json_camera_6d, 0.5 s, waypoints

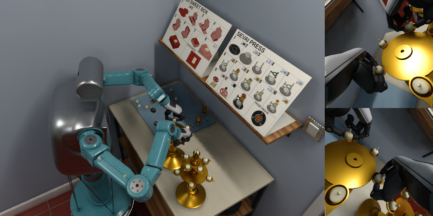R 100 181 1383, 1 71 70, 86 -36 35, 15, tips 16 26 107, 17 67 107, 6 45 63. L 66 71 1494, 0 70 71, -99 -7 7, 14, tips 16 -26 107, 17 -66 107, 6 -45 63. Base. Camera 1347, -1 -71 -71
{"right": {"position": [0.100, 0.181, 1.383], "rotation": [-0.503, -0.606, 0.616, 0.864, -0.360, 0.352], "gripper": 0.015, "thumb": [0.016, 0.026, 0.107], "index": [0.017, 0.067, 0.107], "middle": [0.006, 0.045, 0.063]}, "left": {"position": [0.066, 0.071, 1.494], "rotation": [-0.100, 0.710, -0.697, -0.995, -0.068, 0.073], "gripper": 0.014, "thumb": [0.016, -0.026, 0.107], "index": [0.017, -0.066, 0.107], "middle": [0.006, -0.045, 0.063]}, "base": [0.000, 0.000, 0.000]}

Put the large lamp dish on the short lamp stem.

{"right": {"position": [0.099, 0.181, 1.385], "rotation": [-0.506, -0.604, 0.615, 0.862, -0.362, 0.354], "gripper": 0.000, "thumb": [0.018, 0.039, 0.100], "index": [0.019, 0.055, 0.101], "middle": [0.006, 0.045, 0.062]}, "left": {"position": [0.066, 0.073, 1.493], "rotation": [-0.101, 0.708, -0.699, -0.995, -0.068, 0.075], "gripper": 0.000, "thumb": [0.019, -0.041, 0.100], "index": [0.019, -0.053, 0.102], "middle": [0.006, -0.044, 0.064]}, "base": [0.000, 0.000, 0.000]}
